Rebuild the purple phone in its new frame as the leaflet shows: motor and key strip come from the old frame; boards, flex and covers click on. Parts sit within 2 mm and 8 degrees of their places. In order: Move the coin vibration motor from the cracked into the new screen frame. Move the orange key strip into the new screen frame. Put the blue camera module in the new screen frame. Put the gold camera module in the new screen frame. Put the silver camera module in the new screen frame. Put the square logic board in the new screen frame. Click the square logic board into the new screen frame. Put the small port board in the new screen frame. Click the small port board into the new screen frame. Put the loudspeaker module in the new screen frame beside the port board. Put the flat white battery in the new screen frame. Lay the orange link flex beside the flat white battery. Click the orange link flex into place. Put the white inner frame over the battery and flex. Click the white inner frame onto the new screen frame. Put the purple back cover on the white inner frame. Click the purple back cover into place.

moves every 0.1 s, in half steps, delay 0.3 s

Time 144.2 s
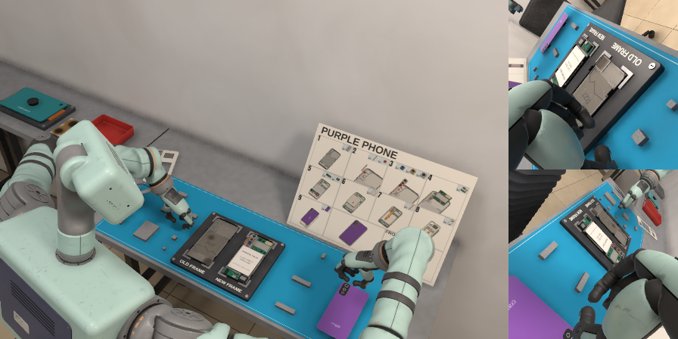C541 R569732426500600500415500553001t515529591i515550592m506536562e555703355 L461751487504600506413500549012t514478591i514444592m505464563e369713513

L410500549t500497499i500503499m500500499e421456465
L416504546496500503500t500499500i500499500m500500501e437454466
L426508540495500504500e456462472
L450518525
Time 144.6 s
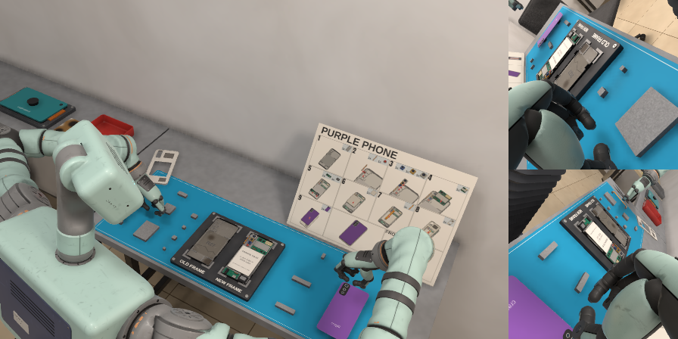C541 R569732426500600500415500553001t515529591i515550592m506536562e555703355 L441751498502600502414501550009t514477590i515446591m505464561e349703506

L473526513
L488516505
L496504500
hold
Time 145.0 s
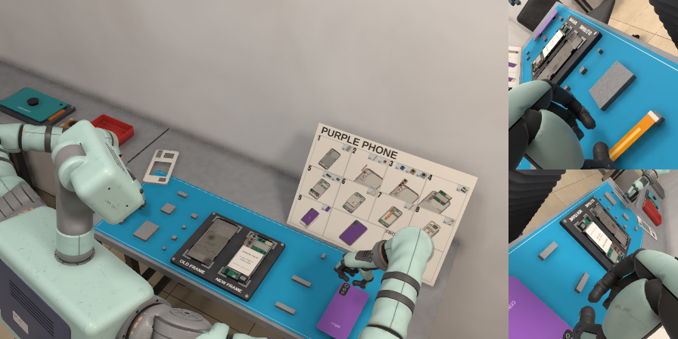C541 R569732426500600500415500553001t515529591i515550592m506536562e555703356 L430756504500600500414500550009t514476590i515445591m505464563e342698501

hold
L498496499
hold
L498502499
L496510498500498500500
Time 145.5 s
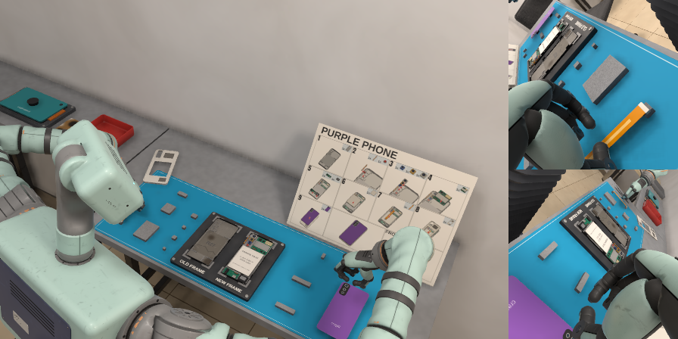C541 R569732426500600500415500553001t515529591i515550592m506536562e555703355 L430756505500600500414500550009t514476590i515445591m505464563e342698501

L496514498
L498512499
L498508499
hold
hold
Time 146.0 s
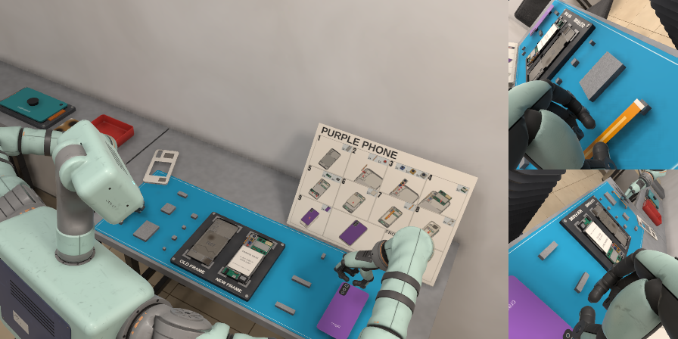C541 R569732426500600500415500553001t515529591i515550592m506536562e555703355 L429759505500600500413500549009t514476590i515445591m505464563e342700501

hold
hold
L499496497
hold
L501498498
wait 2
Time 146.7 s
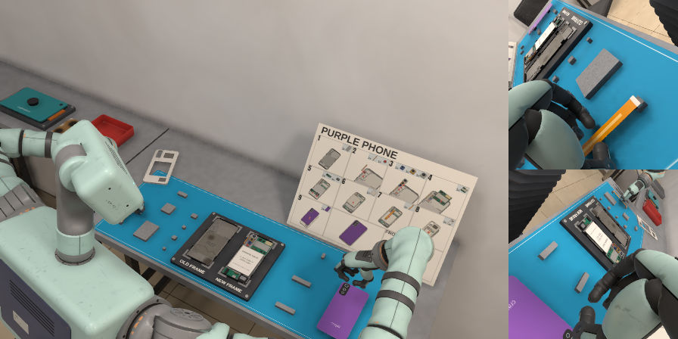C541 R569732426500600500415500553001t515529591i515550592m506536562e555703355 L429760504500600500413500550009t514476590i515445591m505464563e342700501

hold
Lt500496500i500505500
hold
hold
Lt500498500i500505500
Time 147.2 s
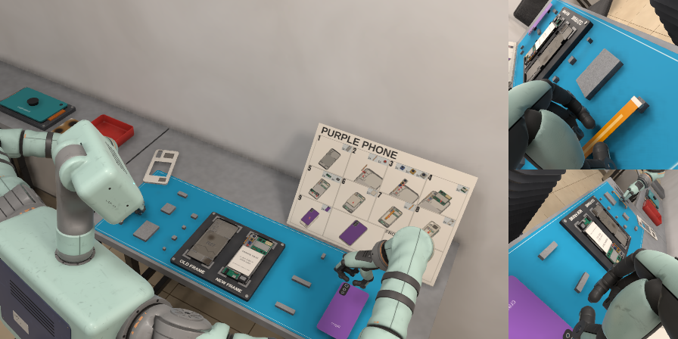C541 R569732426500600500415500553001t515529591i515550592m506536562e555703355 L430760504500600500413500550008t514476590i515445592m505464563e342700501

Lt500498500i500505500
Li500505500
Lt500502500i500501500
Lt500500499i500502498m500500499
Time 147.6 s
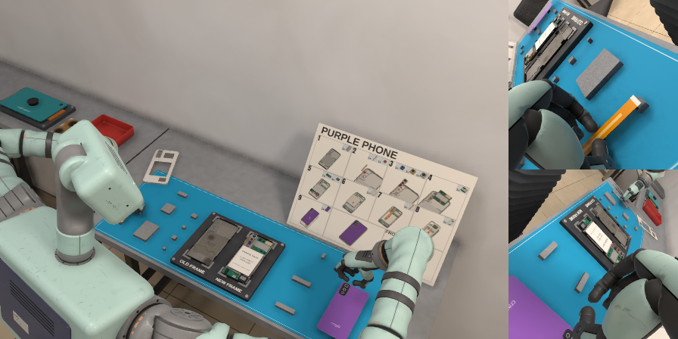C541 R569732426500600500415500553001t515529591i515550592m506536562e555703355 L430760504500600500413500550002t514472590i515451592m505464563e342700501

Lt501497498i501503497m500500497
Lt501497499
Lt501497499i501503499m500500497
Lm500500497
hold
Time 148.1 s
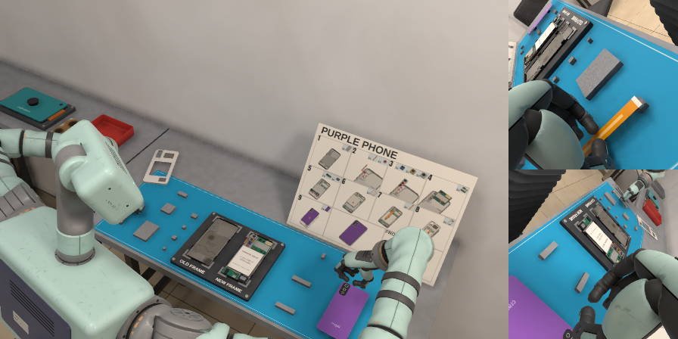C541 R569732426500600500415500553001t515529591i515550592m506536562e555703356 L430760504500600500413500549001t515472590i516453591m505464561e342700501

Lt500497499i500503499m500500497
hold
L498492499
L498480499m500499498
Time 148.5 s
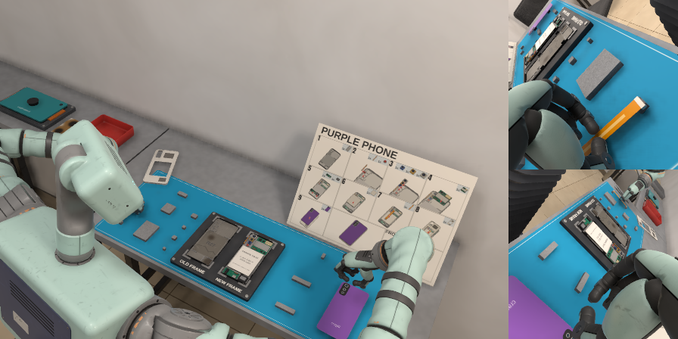C541 R569732426500600500415500553001t515529591i515550592m506536562e555703356 L430760504500600500413500550001t515472590i516453591m505464557e342700501

L506468494
L518462487
L536466479
L555476470
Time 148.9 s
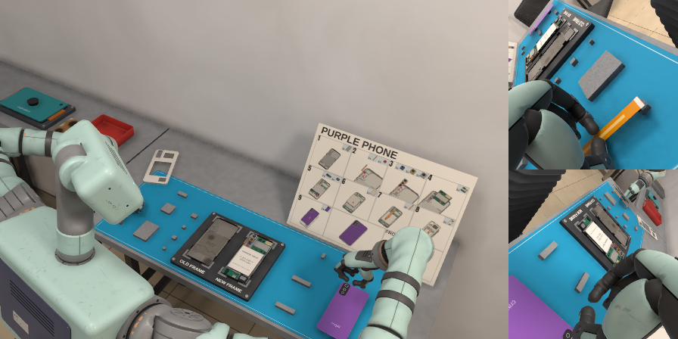C541 R569732426500600500415500553001t515529591i515550592m506536562e555703356 L430757504500600500413500549001t514472590i516454591m505463555e342698501

L568488462
L578494456
L584496454
L585496452
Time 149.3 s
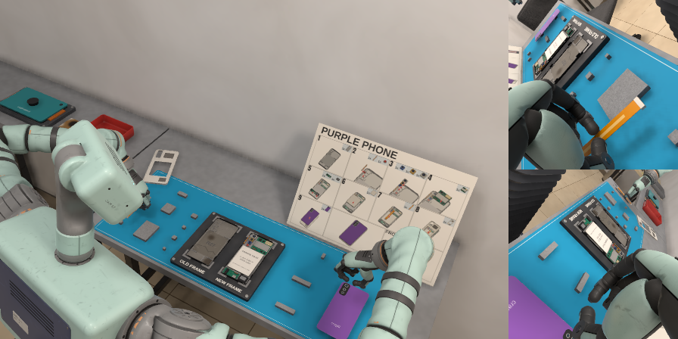C541 R569732426500600500415500553001t515529591i515550592m506536562e555703356 L440752499500600500413500550001t514472590i516454591m505463554e350704506

L585496452
L585496452
L585498452
L585498452
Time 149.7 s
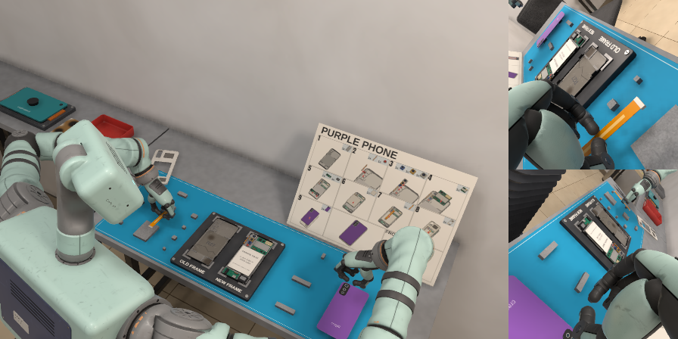C541 R569732426500600500415500553001t515529591i515550592m506536562e555703355 L458751489499600500413499550001t514472590i516454591m505463554e370713513

L585496452
L584496454
L584498454
L584498454
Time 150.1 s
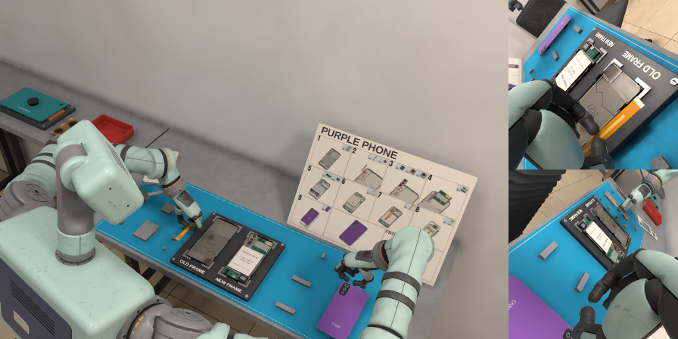C541 R570732426500600500415500553001t515529591i515550592m506536562e555703355 L477751479499600500413499550001t514472590i516454591m505463554e393717514

L577498457
L570498463
L560500469
L548506474e550516470
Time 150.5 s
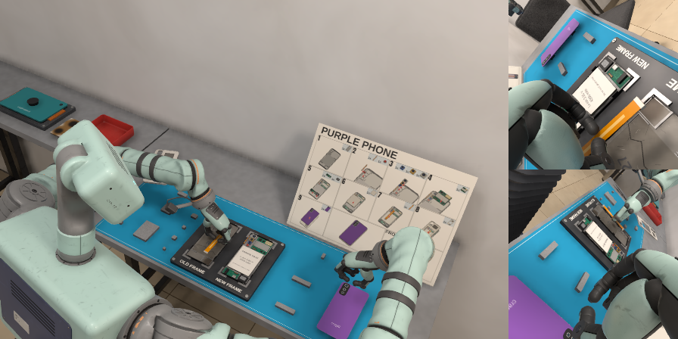C541 R570732426500600500415500553001t515529591i515550592m506536562e555703355 L496751469499600500413499550001t514472590i516454591m505463554e413718510

L533512481
L516516491
L505512496
L498504499
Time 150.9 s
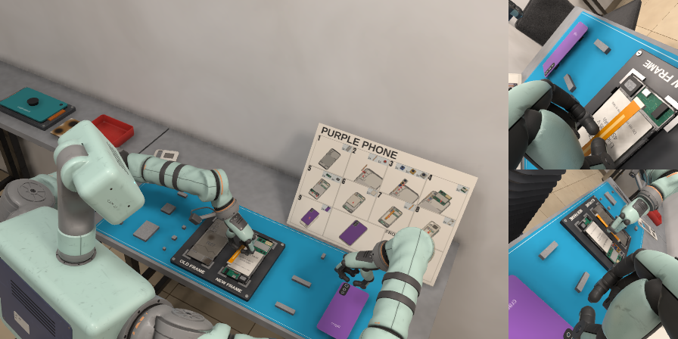C541 R570732426500600500415500553001t515529591i515550592m506536562e555703355 L509753462499600500413499550001t514472590i516454591m505463554e425720504

L497498501
hold
hold
L498500499500498500500
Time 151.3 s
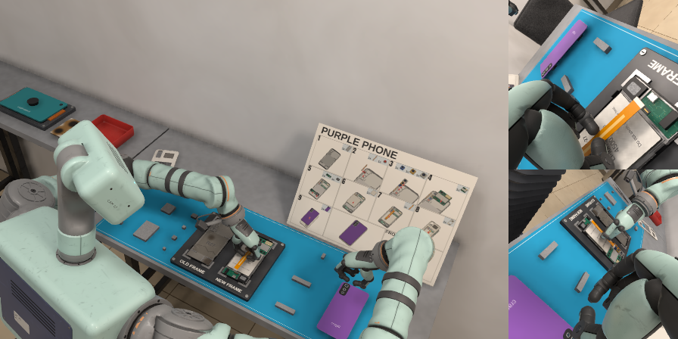C541 R570732426500600500415500553001t515529591i515550592m506536562e555703355 L511755461500600500413500550001t514472590i516454591m505463554e425721503

L497504501500496500500
L499506502501494498500
L499504502501494498500
L498504499
L496504498
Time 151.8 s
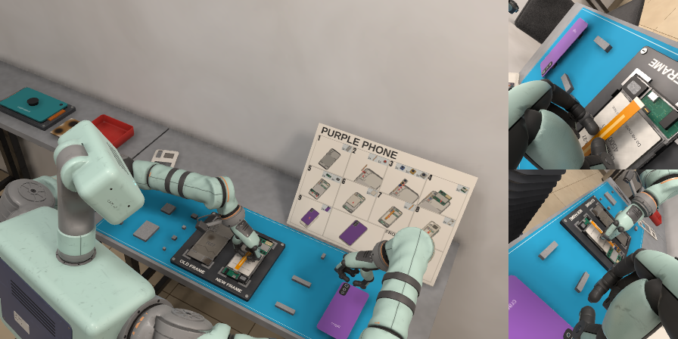C541 R570732426500600500415500553001t515529591i515550592m506536562e555703355 L511756462500600500412500548001t514472590i516454591m505463554e425722503

L496504498
hold
hold
hold
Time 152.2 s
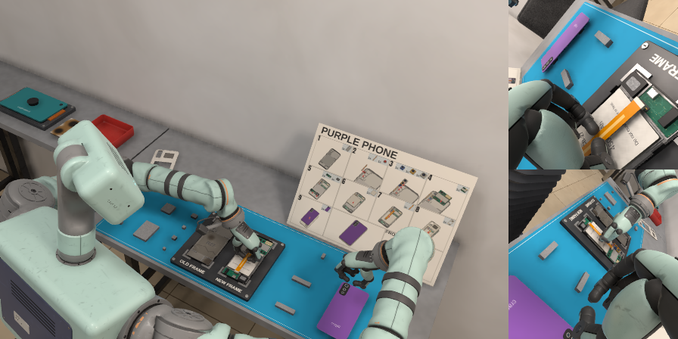C541 R570732426500600500415500553001t515529591i515550592m506536562e555703355 L511758462500600500411500546001t514472590i516454591m505463554e425723503

Lt500498499i500501499
Lt500499500i500501500
Lt500501500i500499500
Lt500502500i500498500
Lt500503500i500497500
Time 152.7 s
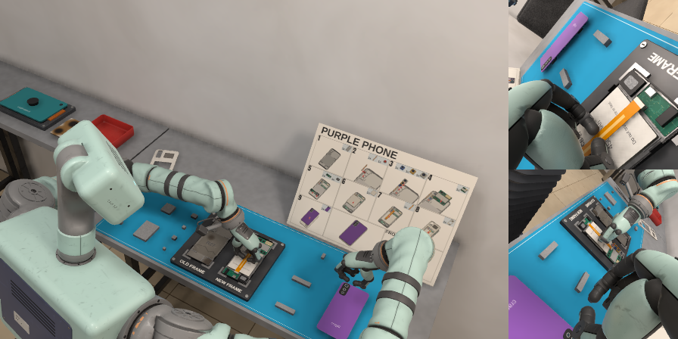C541 R570732426500600500415500553001t515529591i515550592m506536562e555703355 L511758461500600500411500546001t514472590i516453591m505463554e425723503

Lt500504500i500497500
hold
Lt501500500
L497496501t500499500
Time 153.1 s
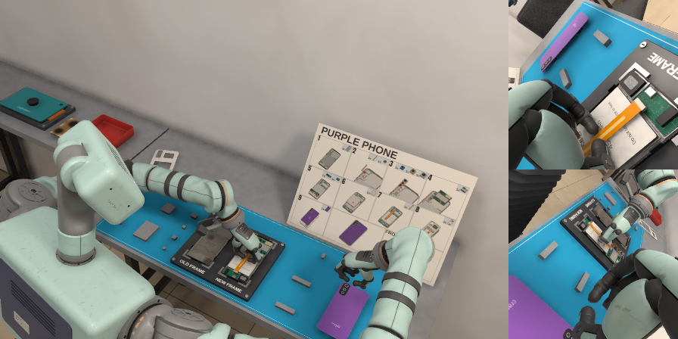C541 R570732426500600500415500553001t515529591i515550592m506536562e555703355 L511758461500600500411500546004t514474590i516452591m505463554e425723503

L497492501
L498488499i499498500m500500502
L496484498i499497500m500501504
L496476500m500501506
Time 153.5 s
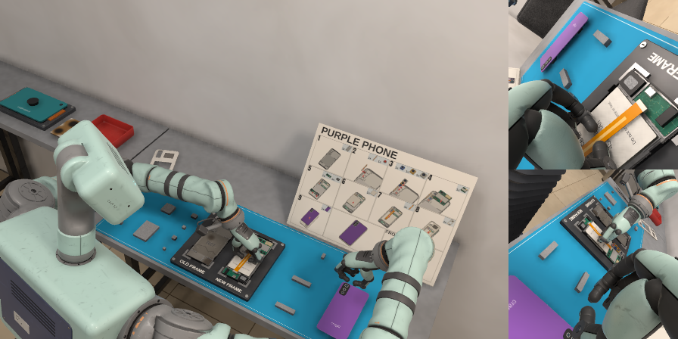C541 R570732426500600500415500553001t515529591i515550592m506536562e555703355 L511758462500600500411500546006t515475590i516450591m505463554e425723503

L497470501t500500501m500500505
L498474499m500500502
Lm500500502
Lm500500502
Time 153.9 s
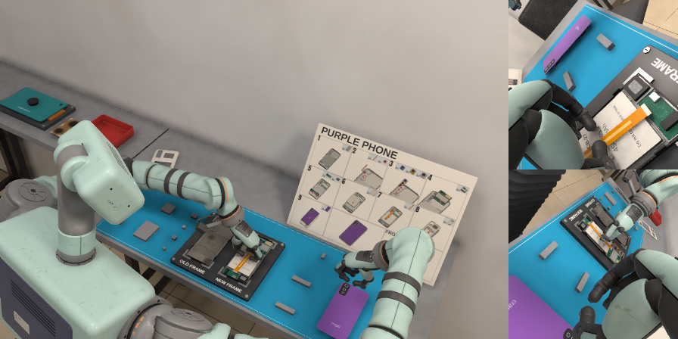C541 R570732426500600500415500553001t515529591i515550592m506536562e555703355 L511754462500600500411500546006t514474590i515447591m505464559e425720504

hold
hold
Li500499502
Lt500506507i498492509
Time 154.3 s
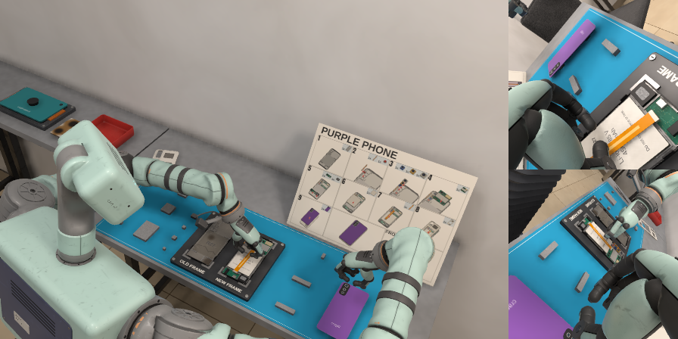C541 R570732426500600500415500553001t515529591i515550592m506536562e555703355 L511752461500600500411500546007t514475591i515447591m505464562e426719504

L497496501t500519513i498479514
Lt500529512i498470510
Lt500529506i500474503
Lt499519501i501485499
Lt499510499
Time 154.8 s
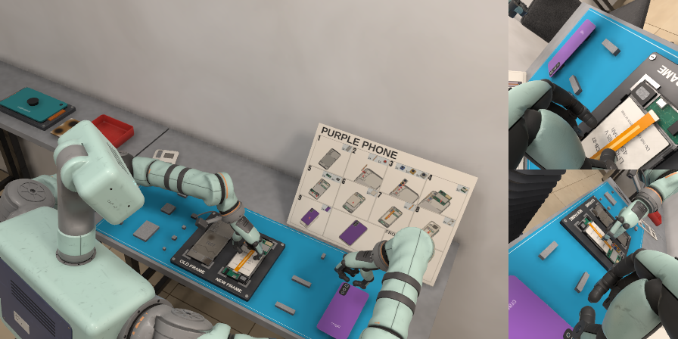C541 R570732426500600500415500553001t515529591i515550592m506536562e555703355 L511752462500600500411500546033t514491603i512426605m505463562e426719504

hold
hold
L496498498500470500500t499495501i499504501
L496498498501440498500
L495496497501430498500t500487503i500509502
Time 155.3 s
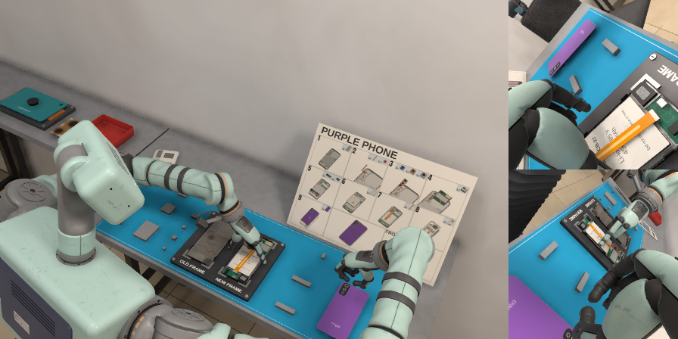C541 R570732426500600500415500553001t515529591i515550592m506536562e555703355 L511752462500600500411500546060t513510603i513411604m505463562e426719504

L495496497498428499500t500499500i500501500e516502491
L496498498498428499500t500501500
L496498498500430500500
L496498498501430498500i500499500
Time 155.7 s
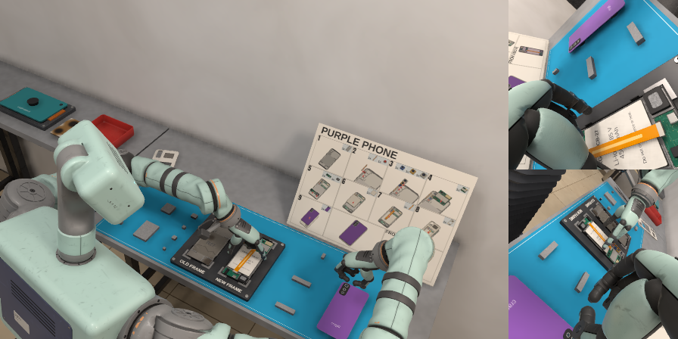C541 R570732426500600500415500553001t515529591i515550592m506536562e555703355 L511752461500600501400500505049t513502605i513418606m505463562e427718503

L495498497501428498500
L496498498500428500500
L496498500500432500500
L496500500500446500500
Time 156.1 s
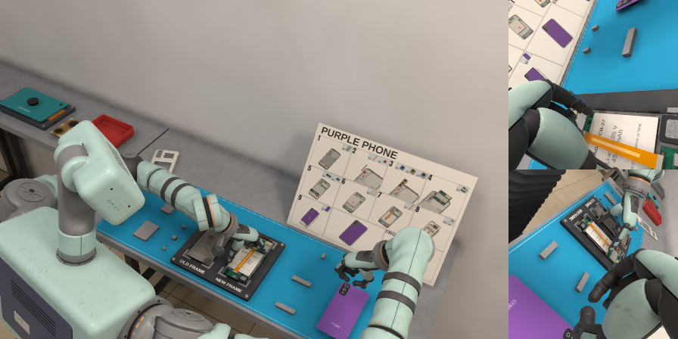C541 R570732426500600500415500553001t515529591i515550592m506536562e555703355 L511753461501600501412501453053t513506605i513415605m505463562e435717499

L496504498500464500500
L496506498500482500500
L496504500
L496502500
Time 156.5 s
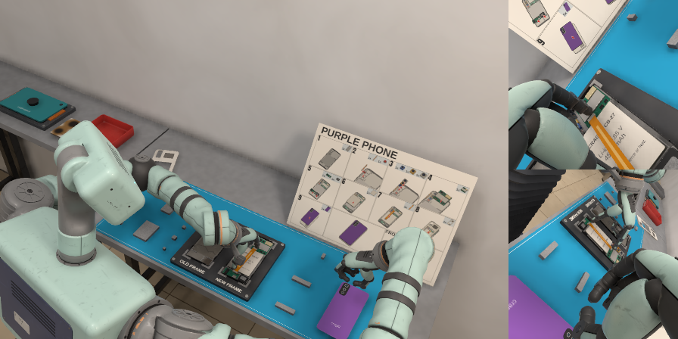C541 R570732426500600500415500553001t515529591i515550592m506536562e555703355 L510753461500600501440501420053t513506605i513416605m505463562e442713493

L498500499500498500500
L498500499500492500500
L497498501500488500500
L497498501500490500500
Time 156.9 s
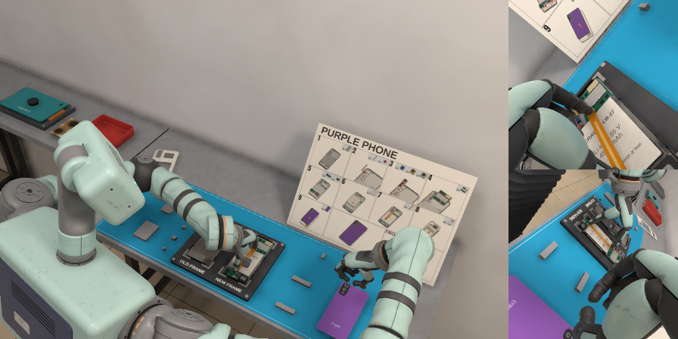C541 R569732426500600500415500553001t515529591i515550592m506536562e555703355 L510754461500600501445501417053t513506605i513416605m505463562e443713493

hold
L496502498
L496506498
L498510499
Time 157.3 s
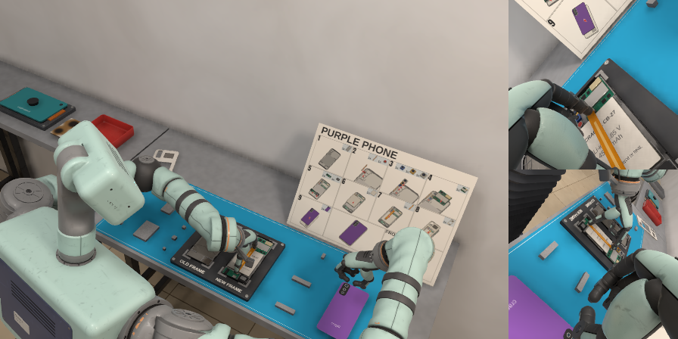C541 R570732426500600500415500553001t515529591i515550592m506536562e555703355 L510754461500600501451501413054t513506605i512416605m505463562e444712492

L498512499i500501500
L496516500t501498500
L496518500i501502501
L496522498t501497500
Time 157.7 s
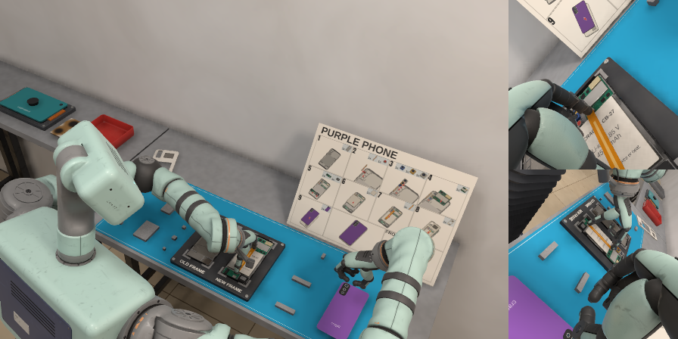C541 R569732426500600500415500553001t515529591i515550592m506536562e555703356 L511755461500600501451501413055t512507604i512415605m505463562e444713491

L496526498t501496500
Lt502496501
L497524501i501504501
L496516503
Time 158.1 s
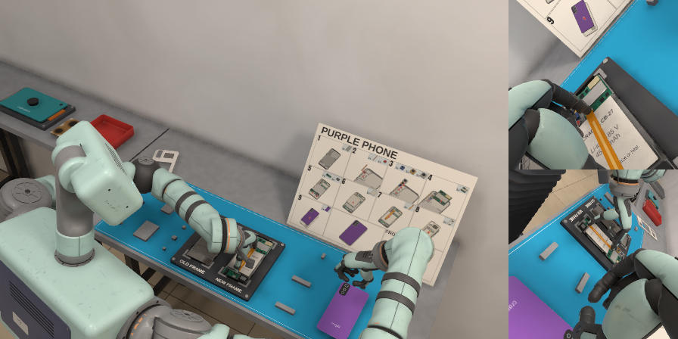C541 R569732426500600500415500553001t515529591i515550592m506536562e555703356 L511755461501600501451501413056t512507603i512414605m505463562e444713491

L497506501i502505501
L497498501t503495501
L496488498t502495502i501504501
L496480498t502495502
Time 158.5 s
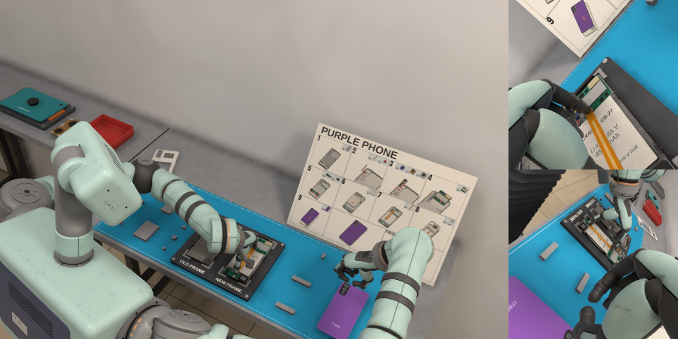C541 R569732426500600500415500553001t515529591i515550592m506536562e555703356 L511755461500600501451501413055t512507604i512415605m505463562e444713492

L496476498t501498501i500501500e500496500
Lt499501500i499498500
Lt498503499
L496496500
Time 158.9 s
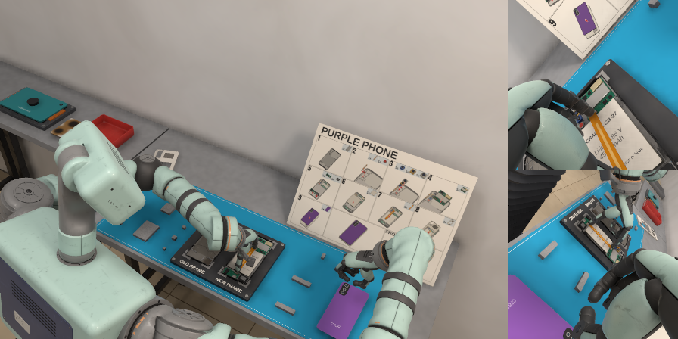C541 R570732426500600500415500553001t515529591i515550592m506536562e555703355 L511753461500600501451501413049t514503605i514419606m505463562e444711492

hold
L495496502t500504499i500496499
L485498515500504500500t500505499i500495499
L474498531500508500500
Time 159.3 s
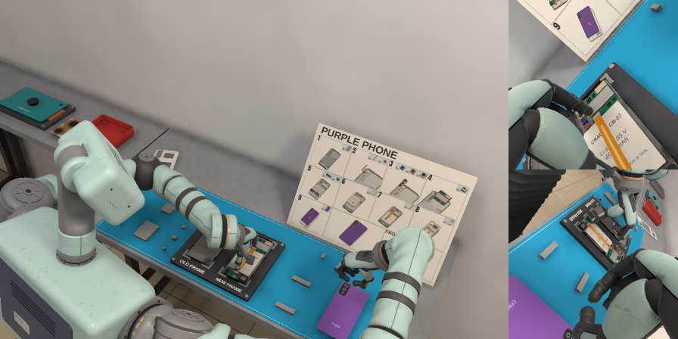C541 R570732426500600500415500553001t515529591i515550592m506536562e555703355 L510752461500600501450501413052t513505605i513416606m505463562e444711492

L462496550500516500500
L451496567500524500500
L440498582500528500500
L434498589500532500500
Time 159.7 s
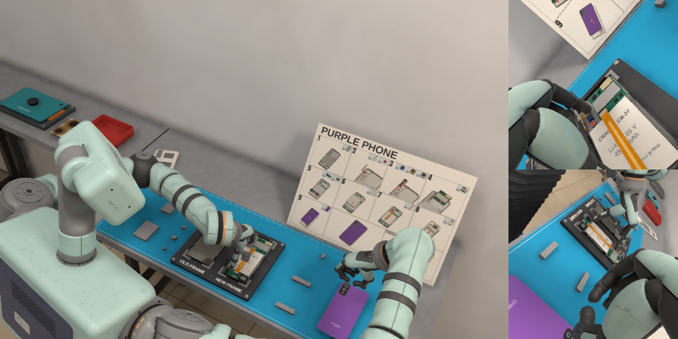C541 R570732426500600500415500553001t515529591i515550592m506536562e555703355 L507751466500600501446501416059t512510603i513412604m505463562e437712498

L430498592500534500500
L429498594500536500500
L429498594500536500500
L429498594500536500500
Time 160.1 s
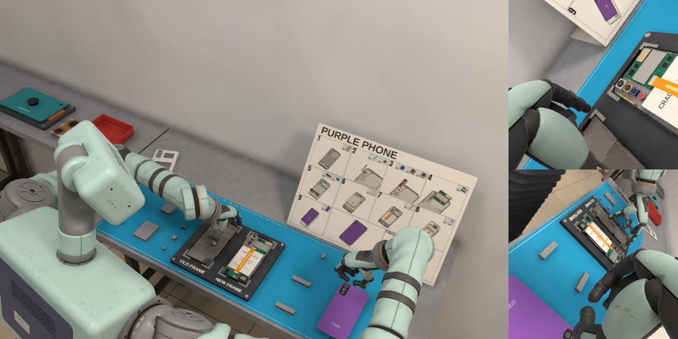C541 R570732426500600500415500553001t515529591i515550592m506536562e555703355 L494751484501600500429501430060t512510603i513412604m505463562e411717511

L430498596501536503500
L430498596501536503500
L431498595500536500500
L432498593500536500500
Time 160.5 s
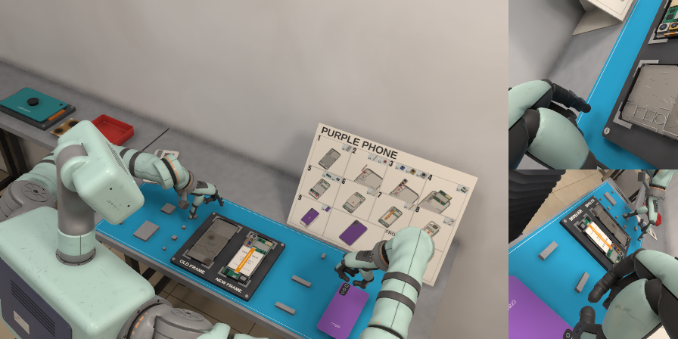C541 R569732426500600500415500553001t515529591i515550592m506536562e555703355 L479752505501600500413501451060t512510603i513412604m505463562e383714515

L432498593500536500500
L431498595500536500500e464496490
L431498595502536501500
L434498589502534501500
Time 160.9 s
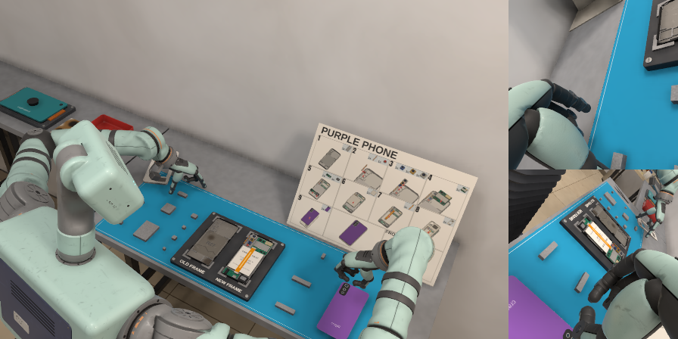C541 R569732426500600500415500553001t515529591i515550592m506536562e555703355 L464752526500600500403500476060t512510603i513412604m505463562e366708513

L442502578500530500500
L453508563500524500500
L467516541502516501500
L481522522502508501500
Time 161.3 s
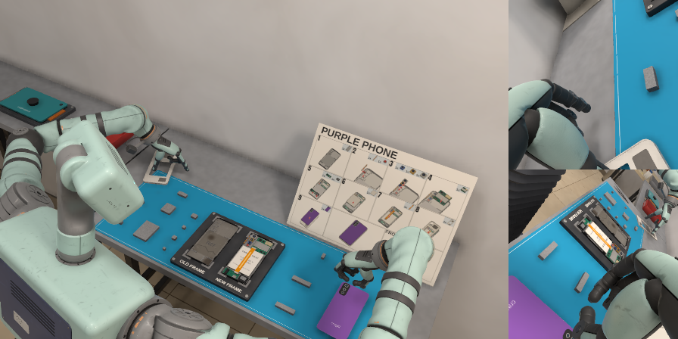C541 R569732426500600500415500553001t515529591i515550592m506536562e555703355 L449752547501600499400501502060t512510603i513412604m505463562e364709512

L491514509
L497504501
L499498497502500501500
hold
